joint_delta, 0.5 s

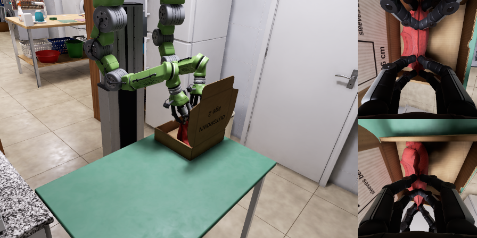R joints -16 -28 52 93 147 120 -24, 450 -53 135, 28 23 -93, -96 0 -29, 3, tips 19 -7 146, 18 12 146, -18 6 148, -18 -4 147. L joints -17 -33 61 86 47 -117 56, 449 51 136, 28 -22 -94, -96 0 -28, 0, tips 18 7 147, 18 -9 148, -18 -6 147, -18 10 146. Torso joints 824. Base. Camera 1153 -923 747, -57 67 -48, 73 68 7

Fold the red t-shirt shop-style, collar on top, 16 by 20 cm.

R501503510467484550481497t499517492i500477489m500473485r500526485 L504498517462540459530499t501482491i500528485m500525485r500476487 B500500500
